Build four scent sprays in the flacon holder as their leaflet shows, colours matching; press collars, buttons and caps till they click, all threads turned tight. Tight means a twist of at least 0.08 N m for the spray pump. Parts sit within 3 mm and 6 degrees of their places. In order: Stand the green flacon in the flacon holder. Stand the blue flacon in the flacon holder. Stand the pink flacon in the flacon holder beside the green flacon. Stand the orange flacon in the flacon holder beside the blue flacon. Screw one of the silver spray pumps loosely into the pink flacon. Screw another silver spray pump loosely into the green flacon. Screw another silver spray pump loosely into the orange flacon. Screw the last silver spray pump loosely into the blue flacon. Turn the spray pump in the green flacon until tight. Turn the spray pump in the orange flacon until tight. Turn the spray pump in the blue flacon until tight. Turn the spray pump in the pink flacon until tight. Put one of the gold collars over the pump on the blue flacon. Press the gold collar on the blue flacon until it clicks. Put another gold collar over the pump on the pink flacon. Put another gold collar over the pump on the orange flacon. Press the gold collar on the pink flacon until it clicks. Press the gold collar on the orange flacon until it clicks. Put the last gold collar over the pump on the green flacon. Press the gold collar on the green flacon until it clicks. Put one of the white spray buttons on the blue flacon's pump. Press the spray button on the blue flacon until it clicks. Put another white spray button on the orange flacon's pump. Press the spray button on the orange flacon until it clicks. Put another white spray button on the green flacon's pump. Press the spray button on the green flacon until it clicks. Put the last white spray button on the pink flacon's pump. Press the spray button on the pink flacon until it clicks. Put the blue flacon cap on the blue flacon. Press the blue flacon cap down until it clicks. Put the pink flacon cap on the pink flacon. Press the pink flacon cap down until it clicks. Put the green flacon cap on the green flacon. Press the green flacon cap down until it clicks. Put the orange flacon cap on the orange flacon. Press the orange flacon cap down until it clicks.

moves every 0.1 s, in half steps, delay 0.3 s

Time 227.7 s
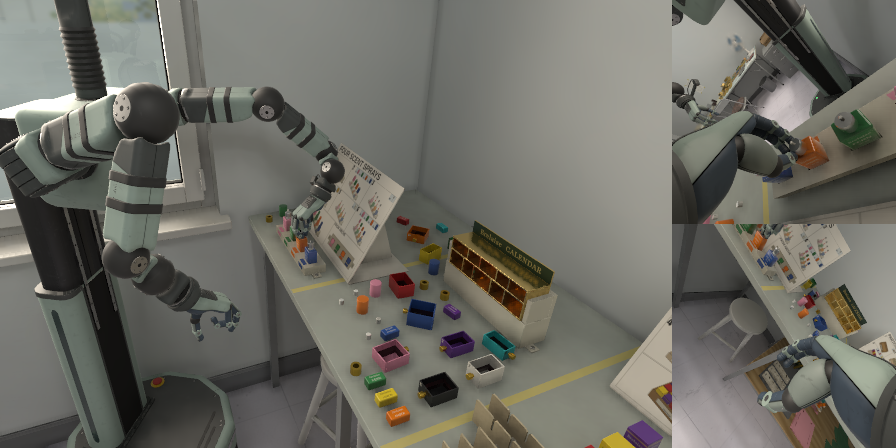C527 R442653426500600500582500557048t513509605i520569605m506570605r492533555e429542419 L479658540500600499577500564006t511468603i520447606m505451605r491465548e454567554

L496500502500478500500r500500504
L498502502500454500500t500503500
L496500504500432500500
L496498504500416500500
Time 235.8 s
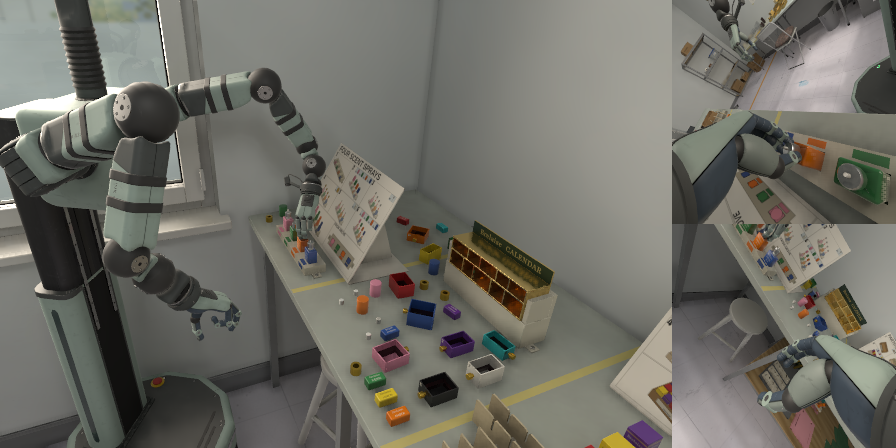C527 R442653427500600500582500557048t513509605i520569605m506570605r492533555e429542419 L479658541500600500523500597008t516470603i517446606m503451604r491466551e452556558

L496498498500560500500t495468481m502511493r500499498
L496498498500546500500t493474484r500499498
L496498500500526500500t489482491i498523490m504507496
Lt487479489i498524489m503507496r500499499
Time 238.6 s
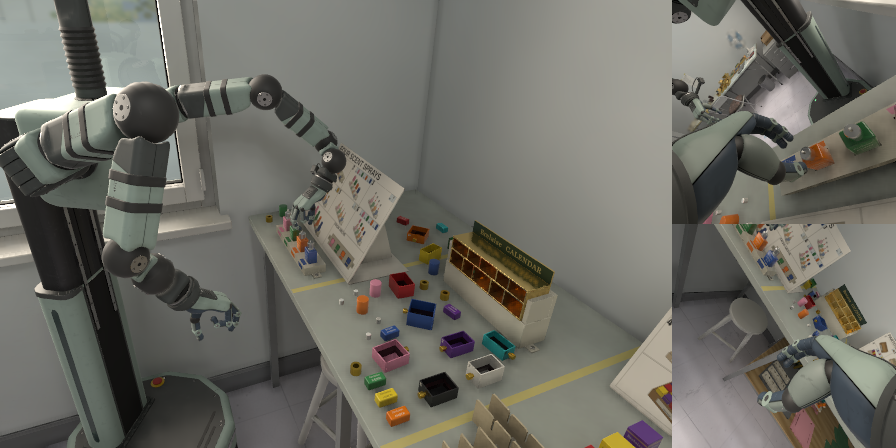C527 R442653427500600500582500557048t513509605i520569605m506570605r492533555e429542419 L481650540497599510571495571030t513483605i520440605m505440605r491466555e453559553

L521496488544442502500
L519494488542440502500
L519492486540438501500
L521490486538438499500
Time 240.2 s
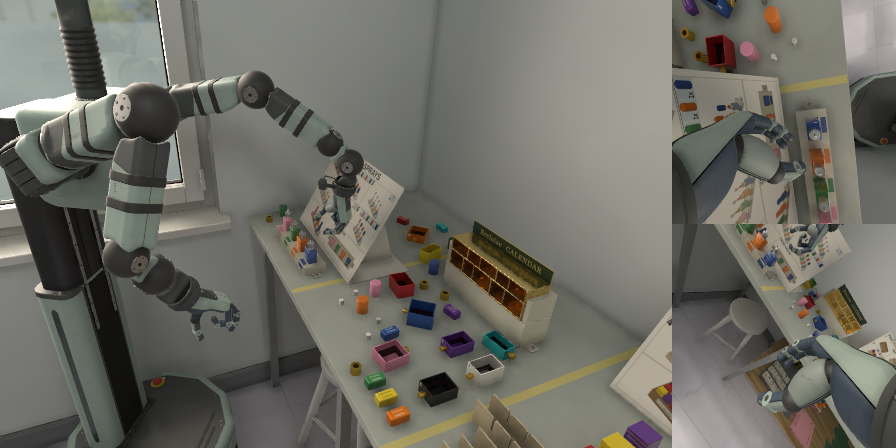C527 R442653427500600500582500557048t513509605i520569605m506570605r492533555e429542419 L495644528429565526437424516029t513482605i520440605m505440605r491466555e450554533

L499502490527432488500
L497502494527434486500
L494504495527434486500
L492504497527434486500
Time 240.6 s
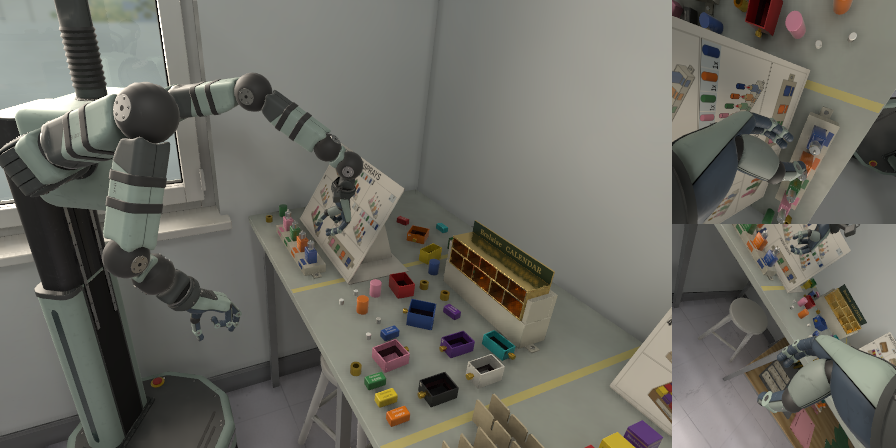C527 R442653427500600500582500557048t513509605i520569605m506570605r492533555e429542419 L495644524427569503434432468029t513482605i520440605m505440605r491466555e449555529

L490504497529434485500
L488504499529434483500
L488504501528434481500
L486502503529436481500
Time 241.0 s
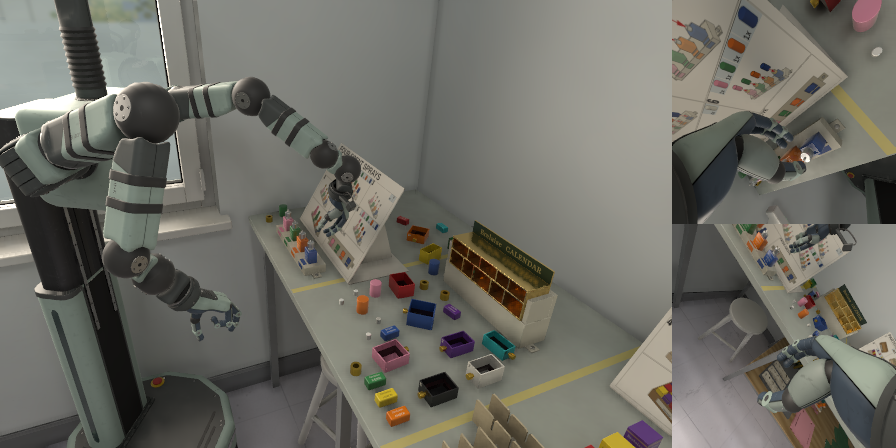C527 R442653427500600500582500557048t513509605i520569605m506570605r492533555e429542419 L495646523438577485454448428029t513482605i520440605m505440605r491466555e448557524

L482500504528436479500
L480498506528436479500
L478496506530436479500
L478496506532438477500
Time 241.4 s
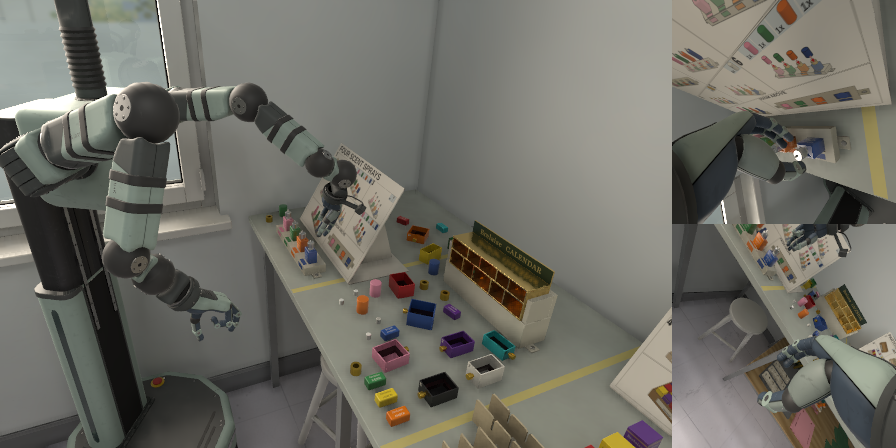C527 R442653427500600500582500557048t513509605i520569605m506570605r492533555e429542419 L493647522459588477489470405029t513482605i520440605m505440605r491466555e447560521

L474494506532438477500
L472492506530440477500
L470490507530444477500
L474498506525454482500
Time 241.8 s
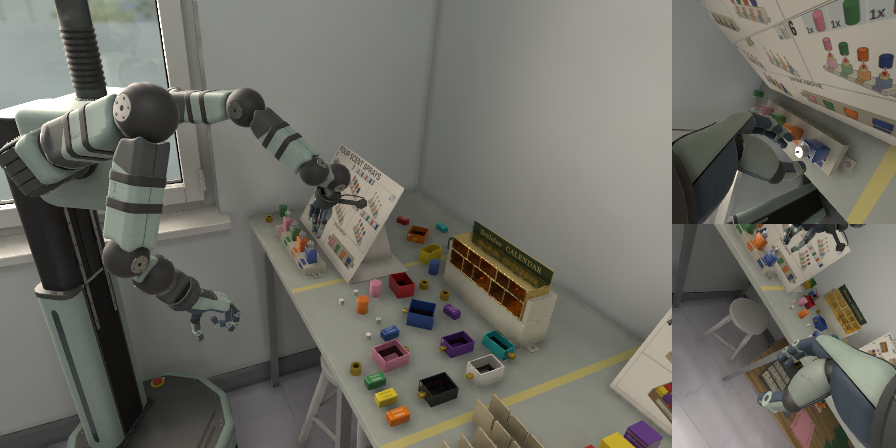C527 R442653427500600500582500557048t513509605i520569605m506570605r492533555e429542419 L490646523484597485531491405029t513482605i520440605m505440605r491466555e446562517

L482512506515472489500
L490518505508488495500
hold
hold
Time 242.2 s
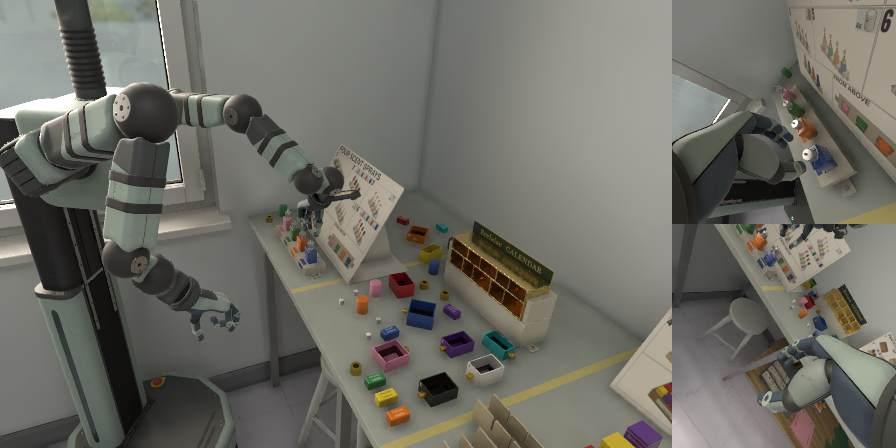C527 R442653426500600500582500557048t513509605i520569605m506570605r492533555e429542419 L486647524499600499560500420029t513482605i520440605m505440605r491466555e445566514

hold
hold
hold
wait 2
L497500506
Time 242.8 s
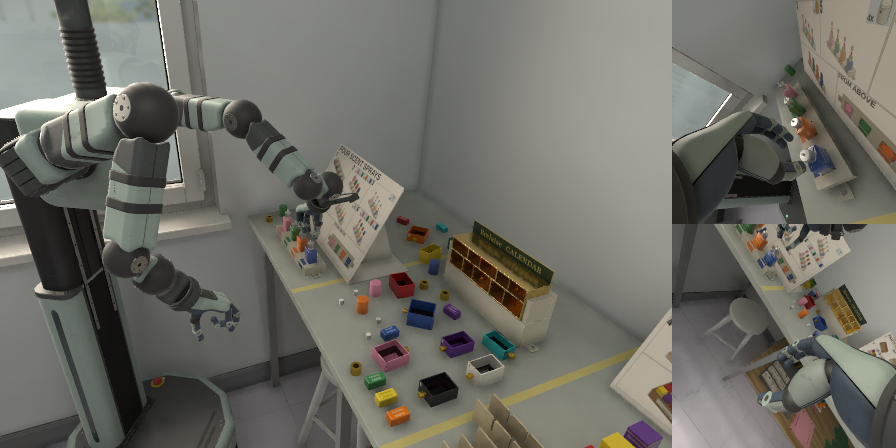C527 R442653426500600500582500557048t513509605i520569605m506570605r492533555e429542419 L486648524499600501561501420029t513482605i520440605m505440605r491466555e445567514

hold
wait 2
L494516503
L492532501
L494540501
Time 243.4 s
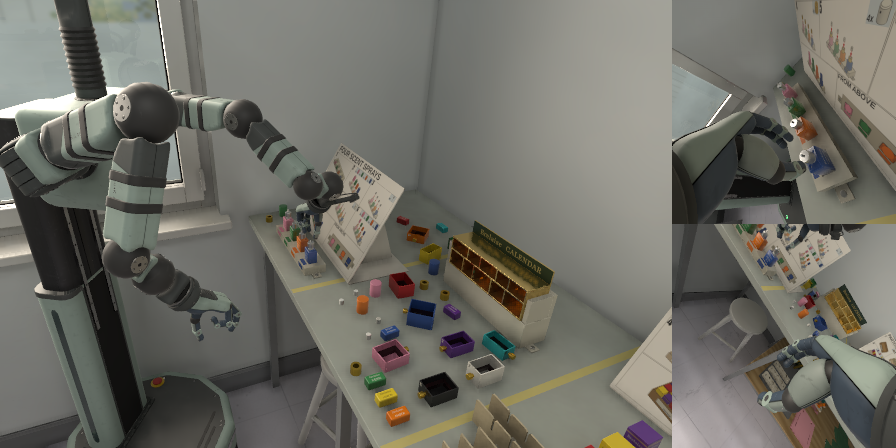C527 R442653427500600500582500557048t513509605i520569605m506570605r492533555e429542419 L486648525499600501561501420029t513482605i520440605m505440605r491466555e445567514

L496534502
L496520504
hold
hold
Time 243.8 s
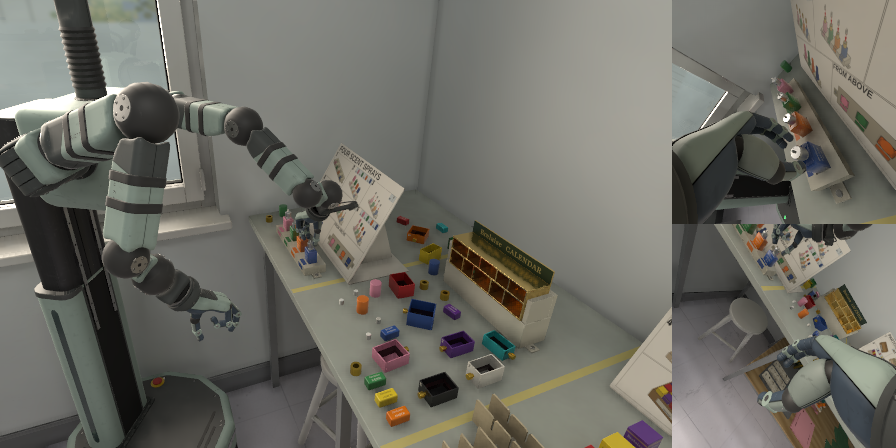C527 R442653426500600500582500557048t513509605i520569605m506570605r492533555e429542419 L485656524499600501561501420029t513482605i520440605m505440605r491466555e445573514

hold
L496498502
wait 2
L496500502500502498500t500495500i500504500m500503500
L496500502500504498500t500494500i500506500m500505500
Lt500494500i500506500
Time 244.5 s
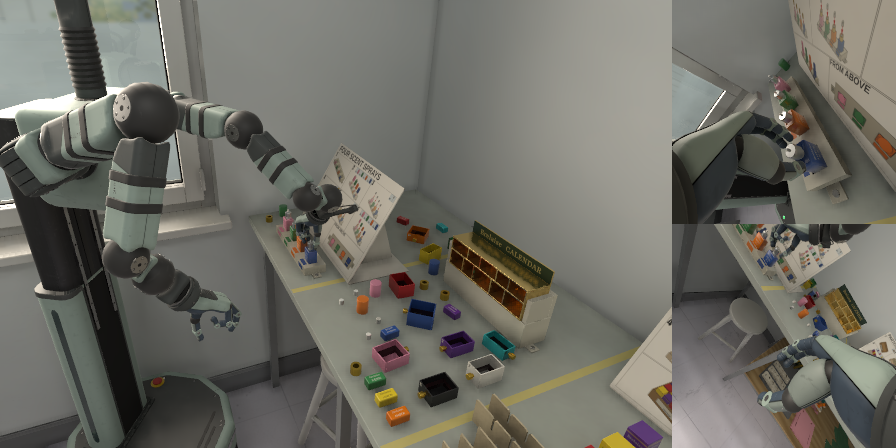C527 R442653426500600500582500557048t513509605i520569605m506570605r492533555e429542419 L485656524499600501561501420029t513482605i520440605m505440605r491466555e445574514

L494498503t500494500i500506500m500505500
Lm500505500
L496498502t500493498i499504499m500502499
Lt501487495i499506497m500504498r500500497
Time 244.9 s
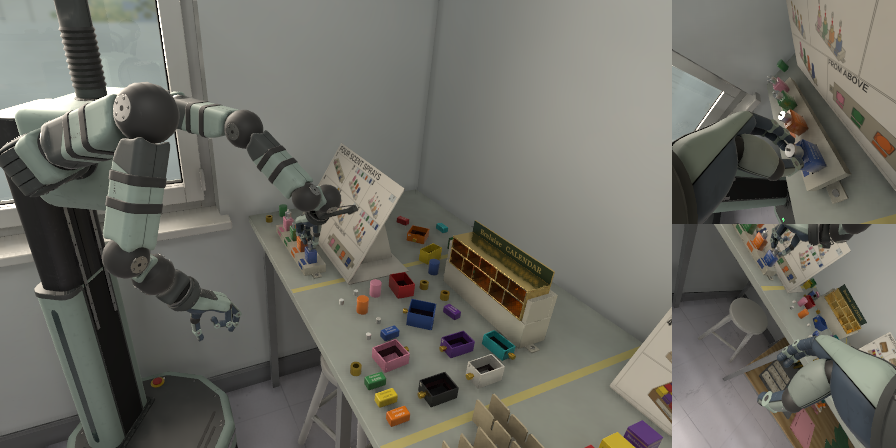C527 R442653426500600500582500557048t513509605i520569605m506570605r492533555e429542419 L485657524500600501559500419017t513475605i520446606m505445605r491466555e445573514

L496498502498504500500t501491497i499505498m500502499
L496498504498526500500
L496498504500550500500t502488496i499508498m499505498r500500498
L496498504500576500500r500500498e498438502
